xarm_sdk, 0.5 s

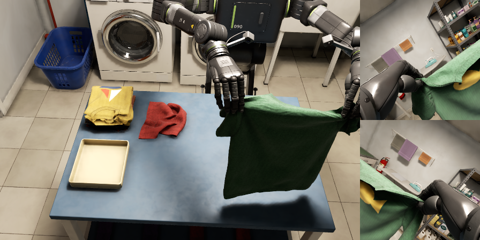R 753 -99 424, 53 22 -82, 80 20 57, 0, tips 16 42 124, 22 52 126, 4 47 125, -12 47 122, -28 49 109. L 745 186 424, 55 -19 -81, -80 14 -58, 0, tips 16 -50 123, 23 -56 127, 3 -49 126, -13 -48 122, -28 -48 109. Base. Camera 1386 -215 1034, -68 -4 -73, -7 100 2
right.set_servo_cartesian([753.0, -99.4, 423.5, 145.0, -4.2, 106.9])
right.set_gripper_position(0)
right.move_thumb(15.7, 42.3, 123.8)
right.move_index(22.1, 52.3, 126.3)
right.move_middle(3.9, 47.0, 125.2)
right.move_ring(-12.5, 46.8, 121.8)
right.move_little(-28.1, 48.6, 108.7)
left.set_servo_cartesian([745.0, 185.6, 424.0, -144.7, -4.1, -103.0])
left.set_gripper_position(0)
left.move_thumb(15.5, -49.6, 122.7)
left.move_index(23.1, -56.0, 127.2)
left.move_middle(2.9, -48.9, 125.6)
left.move_ring(-12.9, -47.5, 121.7)
left.move_little(-27.6, -48.5, 109.2)
base.move(0.0, 0.0, 0.0)

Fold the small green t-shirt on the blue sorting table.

right.set_servo_cartesian([713.5, -101.1, 352.8, 143.2, -3.7, 108.0])
right.move_thumb(21.8, 84.6, 96.1)
right.move_index(18.0, 23.1, 110.7)
right.move_middle(5.2, 34.8, 117.0)
right.move_ring(-12.5, 47.3, 121.7)
right.move_little(-28.0, 48.5, 108.7)
left.set_servo_cartesian([705.2, 184.0, 353.9, -142.9, -4.2, -104.1])
left.move_thumb(21.4, -88.5, 95.6)
left.move_index(17.8, -23.4, 110.4)
left.move_middle(5.5, -35.7, 117.8)
left.move_ring(-12.9, -47.4, 121.7)
left.move_little(-27.6, -48.4, 109.2)
base.move(0.1, -0.1, 0.0)
